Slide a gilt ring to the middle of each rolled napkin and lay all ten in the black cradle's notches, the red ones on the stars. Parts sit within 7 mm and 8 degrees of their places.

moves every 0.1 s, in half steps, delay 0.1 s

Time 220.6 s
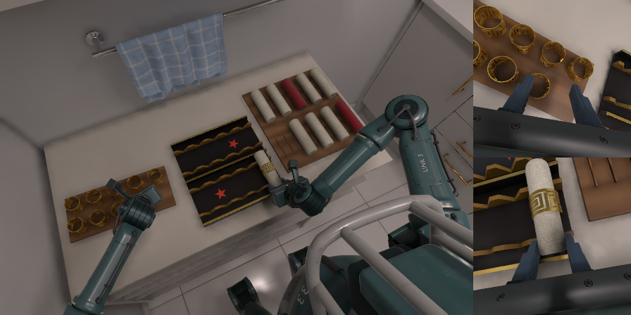C563 R532715333476582552591500542038e600639346 L427705319470580551582494558055e423656220

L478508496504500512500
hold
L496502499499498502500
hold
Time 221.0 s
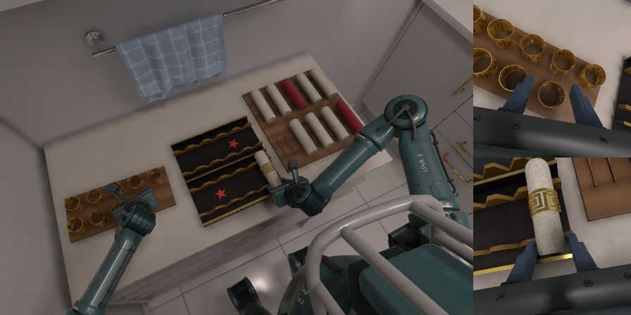C563 R532716333476582552591499542048e600639346 L423707319463577553582499558055e423656218

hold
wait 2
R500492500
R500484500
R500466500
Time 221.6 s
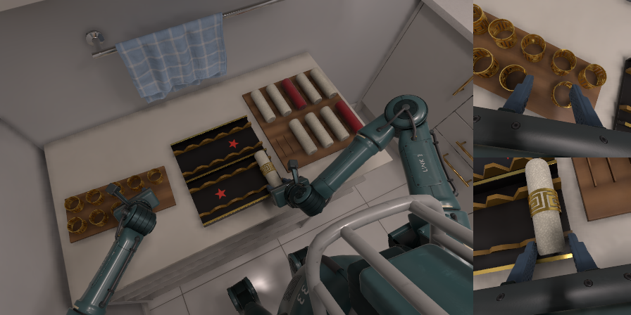C563 R532715333476582552591499542048e600638346 L423707319463577552581500558055e423657218

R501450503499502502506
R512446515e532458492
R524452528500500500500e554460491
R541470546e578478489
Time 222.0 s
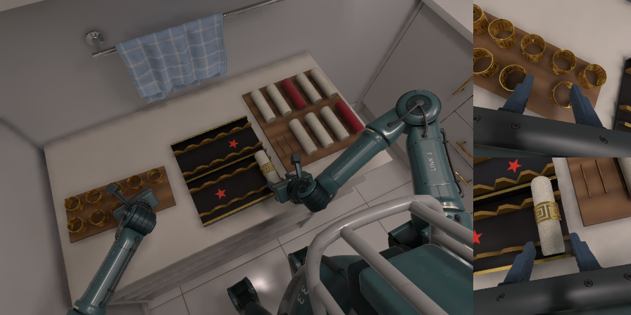C563 R533706335476582552591500541054e604632345 L423707319463577552581500558055e423657218

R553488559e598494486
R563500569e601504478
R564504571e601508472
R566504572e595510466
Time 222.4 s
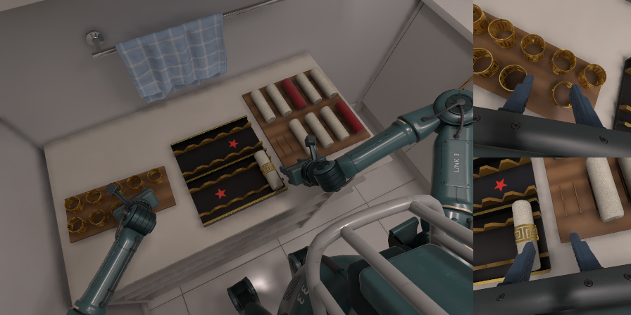C563 R544702346476582552591500541054e623630342 L423707319463577552581500558055e423656218

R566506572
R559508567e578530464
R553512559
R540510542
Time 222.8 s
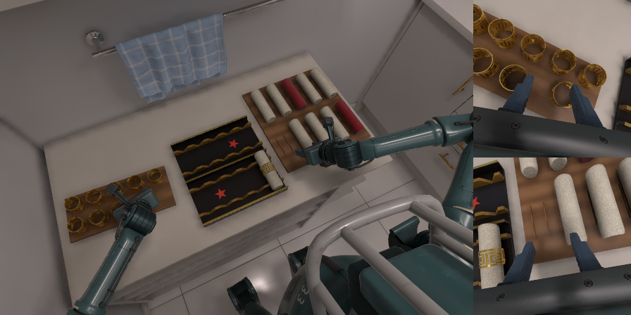C563 R558703362476582552591500541054e642634334 L423707319463577552581500558055e423657218

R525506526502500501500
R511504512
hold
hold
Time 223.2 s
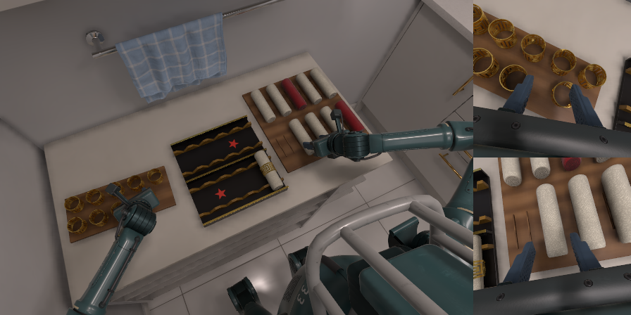C563 R564705368476582552591500542054e648637331 L423707319463577552581500558055e423657218

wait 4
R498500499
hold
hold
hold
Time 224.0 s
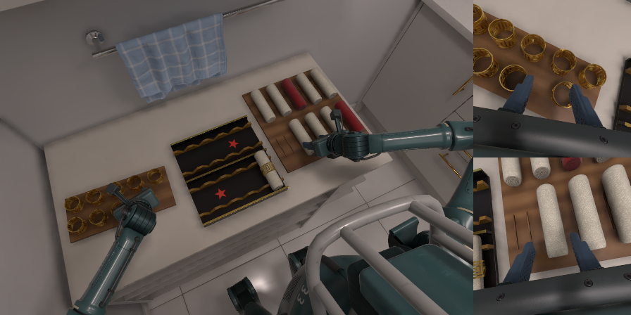C563 R564705368476582552591500541054e648637331 L423707319463577552581500558055e423657218

R502504501 L506502506
R503512499 L512504513
R503522499 L522510523
R503530499 L527518526
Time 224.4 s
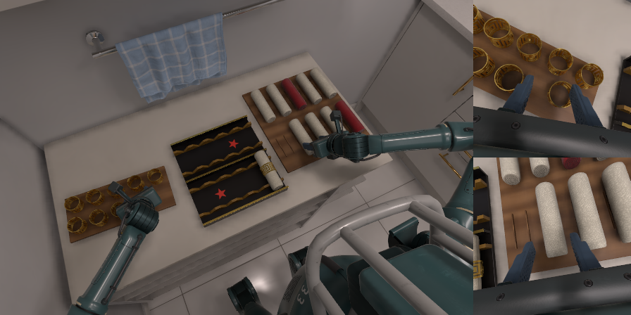C563 R564707368476582552591500541054e648637331 L425707321463577552581500558055e423657220

R503532497 L521530520
R503530497e499522502 L511538510
R501528496e499524502 L505540504
R501528496 L502536501
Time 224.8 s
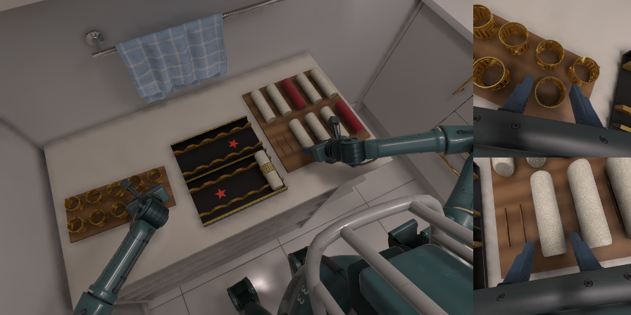C563 R565713368476582552591500541054e648640331 L428714324463577552581500558055e424661225

R501520496 L500526500
R501512498 L498516499
L500508500
hold
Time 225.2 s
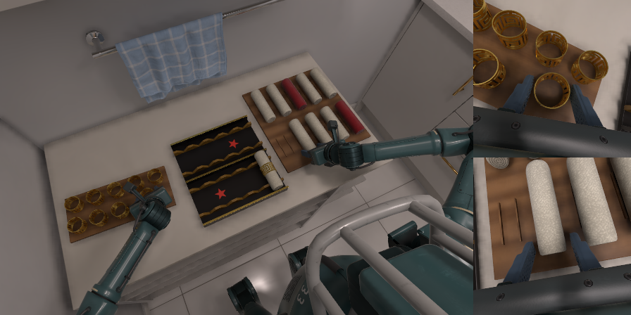C563 R565717367476582552591500541054e647643332 L428719324463577552581500558055e425663226

hold
R500500500500500500473 L501500498500500500479
hold
hold
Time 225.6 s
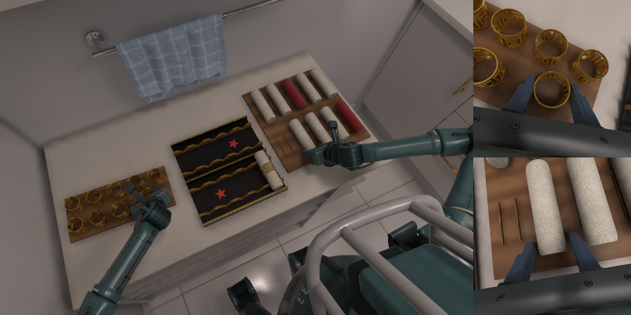C563 R565717367476582552591500541048e647643332 L429719324463577552581500558047e425663226

hold
hold
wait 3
R500496500 L500492500
R500490500 L500480500
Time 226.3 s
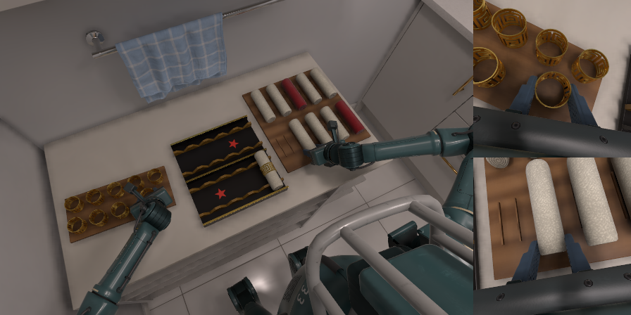C563 R565717367476582552591500541038e647643332 L429719324463577552581500558045e425663226

R500476500 L503458503499500496500
R498466499500498500500 L507438505498500489500
R496456499 L516430508497502480500
R492450497500496500500 L525436513493502472500
